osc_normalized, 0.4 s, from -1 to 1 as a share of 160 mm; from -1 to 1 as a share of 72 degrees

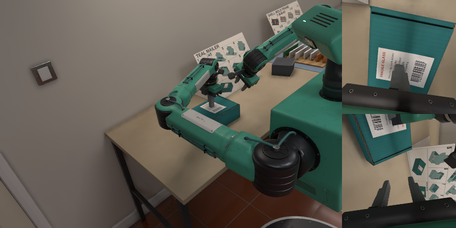R 535 -204 954, 56 -24 -79, 81 -6 59, 40. L 619 -84 873, 2 0 -100, -100 8 -2, 0. Base. Camera -179 680 1543, 71 -46 -53, -62 -77 -17

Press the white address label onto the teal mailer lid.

[0.007, -0.030, 0.016, 0.003, 0.017, 0.001, 0.27, -0.026, 0.006, 0.083, 0.002, 0.000, -0.001, 0.27, 0.000, 0.001, 0.000]
